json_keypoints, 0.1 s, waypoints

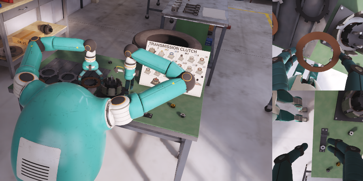R 350 -183 170, 1 0 -100, 99 13 1, 52, tips 0 -35 145, 12 34 146, -12 35 147. L 426 75 112, -1 0 -100, 40 -92 0, 110, tips 0 65 146, 12 -62 146, -12 -62 147. Base. Camera -718 -490 945, 80 20 -57, 29 -95 8
{"right": {"points": [349.3, -182.6, 290.2, 314.6, -187.5, 169.9, 386.1, -177.8, 170.5], "thumb": [0.0, -35.0, 145.3], "index": [11.5, 34.0, 146.4], "middle": [-11.5, 34.5, 146.9]}, "left": {"points": [426.2, 75.2, 232.4, 451.3, 15.0, 112.4, 399.7, 134.7, 112.3], "thumb": [0.0, 65.4, 145.6], "index": [11.5, -62.3, 146.3], "middle": [-11.5, -61.7, 146.6]}, "base": [0.0, 0.0, 0.000]}

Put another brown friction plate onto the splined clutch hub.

{"right": {"points": [349.8, -182.1, 290.2, 315.2, -186.9, 169.9, 386.5, -177.2, 170.6], "thumb": [0.0, -34.7, 145.2], "index": [11.5, 34.9, 146.5], "middle": [-11.5, 34.6, 147.3]}, "left": {"points": [482.7, 11.3, 283.2, 504.7, -43.3, 163.6, 458.7, 63.0, 162.7], "thumb": [0.0, 50.8, 148.3], "index": [11.5, -49.8, 148.1], "middle": [-11.5, -50.0, 148.4]}, "base": [-0.4, 0.0, 0.000]}
